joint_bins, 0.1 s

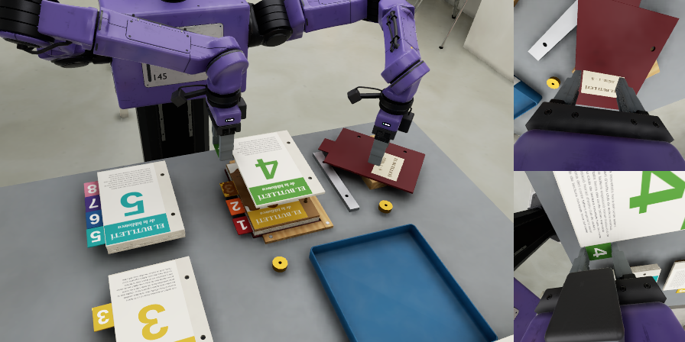R joints 128 14 70 107 -31 -86 17, 375 27 104, 0 -1 -100, 100 -1 0, 43. L joints 145 74 37 110 -44 -106 107, 451 387 75, -1 0 -100, -71 71 0, 64. Torso joints 616. Base. Camera 1090 -183 726, -68 28 -68, 33 94 6

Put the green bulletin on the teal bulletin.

129 134 127 133 127 128 127 90 131 125 130 128 134 124 126 174 128 128 128 128
